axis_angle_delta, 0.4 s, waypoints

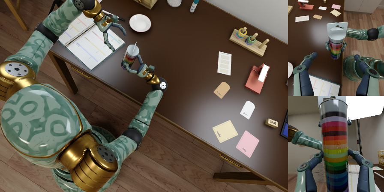R 400 48 211, -22 86 47, 97 25 0, 37, tips 0 -24 96, 0 23 96. L 389 90 288, 18 -68 -71, -97 -26 0, 67, tips 0 39 96, 0 -39 97. Camera 82 -224 911, 33 16 -93, 68 -72 11

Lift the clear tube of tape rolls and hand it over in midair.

right position: 0.0 0.0 0.0; rotation: -0.81 -0.56 0.16 0.6; gripper: 2.3; thumb: 0.0 0.6 -0.1; index: 0.0 -0.8 -0.1
left position: 0.4 -1.4 -1.0; rotation: -0.79 0.13 0.60 0.3; gripper: 6.3; thumb: 0.0 -0.4 0.0; index: 0.0 0.3 0.0
